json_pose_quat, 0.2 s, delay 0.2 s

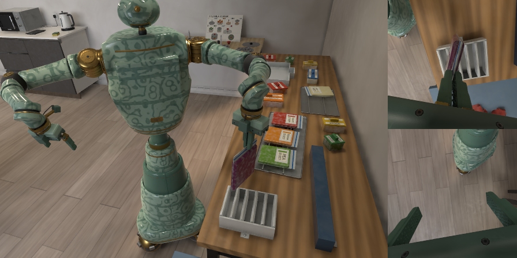R 294 -397 1094, -31 14 -94, 42 91 0, 110. L 564 285 1145, -1 -2 -100, 82 57 -2, 4. Base. Camera 1238 -25 1702, -82 15 -55, 22 97 -6
{"right": {"position": [0.294, -0.397, 1.094], "rotation": [0.171, -0.213, -0.961, -0.037], "gripper": 0.110}, "left": {"position": [0.564, 0.285, 1.145], "rotation": [0.003, -0.465, -0.885, 0.011], "gripper": 0.004}, "base": [0.000, 0.000, 0.000]}

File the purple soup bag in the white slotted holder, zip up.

{"left": {"position": [0.595, 0.220, 1.145], "rotation": [0.001, -0.292, -0.956, 0.015], "gripper": 0.000}}
